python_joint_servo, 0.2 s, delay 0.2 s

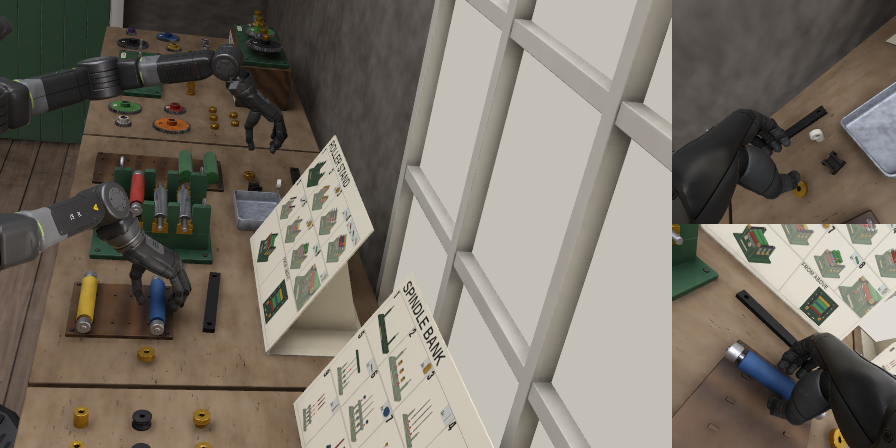R joints 116 37 -103 113 64 -63 67, 538 -75 32, 0 0 -100, 95 31 0, 40, tips 15 19 124, 21 74 126, 4 75 126, -13 75 122, -28 77 109. L joints 105 66 -73 66 75 -71 12, 621 547 109, 0 0 -100, -98 -22 0, 35, tips 15 -22 125, 21 -72 126, 4 -72 125, -13 -73 122, -28 -74 109. Torso joints 145. Base. Camera 856 -1422 918, -1 90 -45, 98 9 15
right.servo_j([2.024, 0.654, -1.792, 1.976, 1.112, -1.101, 1.165])
right.gripper.move(0.040)
right.move_thumb(0.015, 0.019, 0.124)
right.move_index(0.021, 0.074, 0.126)
right.move_middle(0.004, 0.075, 0.126)
right.move_ring(-0.013, 0.075, 0.122)
right.move_little(-0.028, 0.077, 0.109)
left.servo_j([1.825, 1.151, -1.280, 1.158, 1.313, -1.237, 0.215])
left.gripper.move(0.035)
left.move_thumb(0.015, -0.022, 0.125)
left.move_index(0.021, -0.072, 0.126)
left.move_middle(0.004, -0.072, 0.125)
left.move_ring(-0.013, -0.073, 0.122)
left.move_little(-0.028, -0.074, 0.109)
torso.move(0.145)
base.move(0.000, 0.000, 0.000)

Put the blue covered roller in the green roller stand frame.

right.servo_j([2.005, 0.651, -1.799, 1.976, 1.085, -1.097, 1.178])
right.gripper.move(0.041)
right.move_index(0.020, 0.075, 0.125)
right.move_little(-0.028, 0.078, 0.109)
left.move_thumb(0.015, -0.021, 0.125)
left.move_ring(-0.013, -0.073, 0.121)
